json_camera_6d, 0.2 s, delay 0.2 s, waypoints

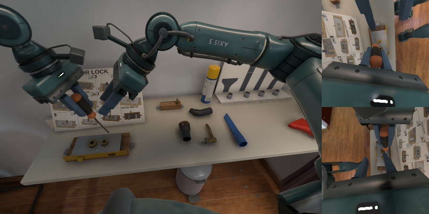R -138 -9 339, -67 66 35, -25 -64 73, 43. L -212 2 379, 25 68 69, -24 74 -63, 25. Base. Head -14 41. Camera 441, 0 -75 -66
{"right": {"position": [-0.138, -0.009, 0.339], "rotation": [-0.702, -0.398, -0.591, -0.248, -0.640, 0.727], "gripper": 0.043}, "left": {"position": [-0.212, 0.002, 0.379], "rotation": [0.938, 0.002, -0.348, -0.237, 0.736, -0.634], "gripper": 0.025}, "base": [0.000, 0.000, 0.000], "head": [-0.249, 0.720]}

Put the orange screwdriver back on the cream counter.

{"right": {"position": [-0.137, -0.009, 0.339], "rotation": [-0.703, -0.399, -0.589, -0.246, -0.641, 0.728], "gripper": 0.043}, "left": {"position": [-0.208, 0.007, 0.372], "rotation": [0.886, -0.458, -0.068, 0.272, 0.634, -0.724], "gripper": 0.000}, "base": [0.000, 0.000, 0.000], "head": [-0.241, 0.720]}
